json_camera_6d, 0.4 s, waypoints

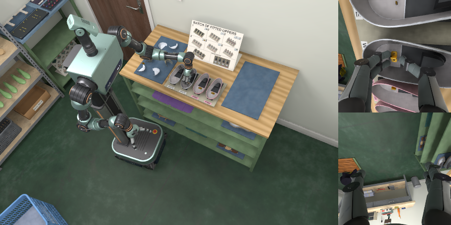R -176 177 1737, 47 54 70, 56 -79 24, 126, tips 0 -75 146, 12 74 147, -12 74 147. L 146 -241 2064, 3 62 78, 55 -66 51, 18, tips 0 18 146, 12 -16 147, -12 -17 147. Base. Camera 1726, -14 -49 -86
{"right": {"position": [-0.176, 0.177, 1.737], "rotation": [-0.684, -0.277, 0.675, 0.561, -0.792, 0.243], "gripper": 0.126, "thumb": [0.000, -0.075, 0.146], "index": [0.012, 0.074, 0.147], "middle": [-0.012, 0.074, 0.147]}, "left": {"position": [0.146, -0.241, 2.064], "rotation": [-0.836, -0.415, 0.359, 0.548, -0.662, 0.511], "gripper": 0.018, "thumb": [0.000, 0.018, 0.146], "index": [0.012, -0.016, 0.147], "middle": [-0.012, -0.017, 0.147]}, "base": [0.000, 0.000, 0.000]}

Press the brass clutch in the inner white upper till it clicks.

{"right": {"position": [-0.176, 0.177, 1.737], "rotation": [-0.683, -0.276, 0.676, 0.561, -0.791, 0.244], "gripper": 0.126, "thumb": [0.000, -0.075, 0.146], "index": [0.012, 0.074, 0.147], "middle": [-0.012, 0.074, 0.147]}, "left": {"position": [0.145, -0.243, 2.059], "rotation": [-0.836, -0.414, 0.361, 0.546, -0.696, 0.466], "gripper": 0.018, "thumb": [0.000, 0.019, 0.146], "index": [0.012, -0.017, 0.147], "middle": [-0.012, -0.018, 0.147]}, "base": [0.000, 0.000, 0.000]}
